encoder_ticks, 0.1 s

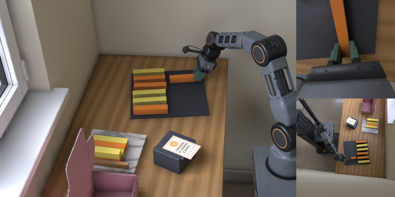R joints 56 26 91 28 55 -79, 407 -392 32, 42 6 -91, 14 -99 0, 24. Torso joints 333. Camera 388 1377 1292, 11 -78 -61, -99 -9 -6
2690,2342,3087,2366,2674,1150,24,333

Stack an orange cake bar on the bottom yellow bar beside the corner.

2690,2339,3086,2365,2677,1152,23,333
